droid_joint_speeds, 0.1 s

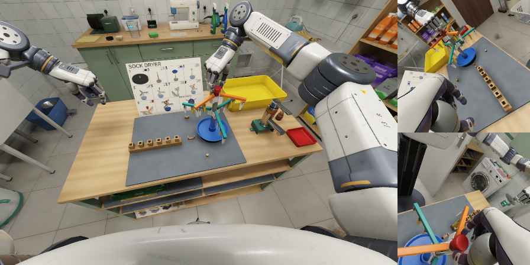R joints 96 19 -83 52 127 -102 -88, 594 -92 295, 0 0 -100, -62 78 0, 17, tips 15 25 124, 15 70 125, 6 44 74, -10 40 66, -21 39 60. L joints 86 65 -69 80 118 -90 -61, 537 364 282, 0 0 -100, -17 99 0, 14, tips 15 -26 124, 15 -67 125, 6 -43 74, -10 -41 66, -21 -39 60. Torso joints 711. Camera 126 -3 596, 63 -2 -78, -4 -100 0

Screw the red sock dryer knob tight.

[0.00, 0.00, 0.00, 0.00, 0.00, 0.00, 0.00, 0.82, 0.000, 0.000, 0.000, 0.001, -0.014, 0.000, 0.000, 0.000, 0.000, 0.000, 0.000, 0.000, 0.000, 0.000, 0.000, 0.00, 0.00, 0.00, 0.00, 0.00, 0.00, 0.00, 0.85, 0.000, 0.000, 0.000, 0.000, 0.000, 0.000, 0.000, 0.000, 0.000, 0.000, 0.000, 0.000, 0.000, 0.000, 0.000, 0.000]
